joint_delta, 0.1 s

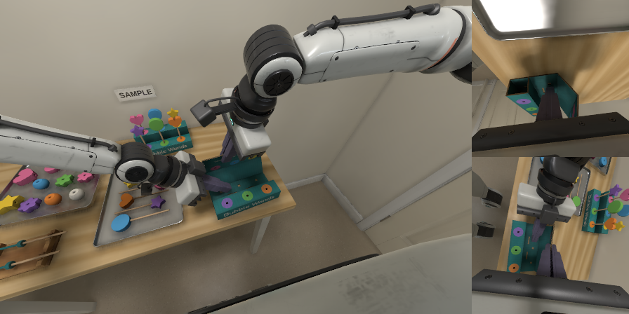R joints 111 37 -98 122 89 -72 -11, 426 -65 135, 32 19 -93, 93 11 34, 2. L joints 114 20 -135 114 106 -8 173, 405 -55 19, 9 -65 -75, 99 14 1, 0. Torso joints 337. Base. Camera 144 -19 445, 65 -17 -74, -25 -97 0

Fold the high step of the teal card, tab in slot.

R478541475578372545556498 L490490497489501492500500 T499 B500500500
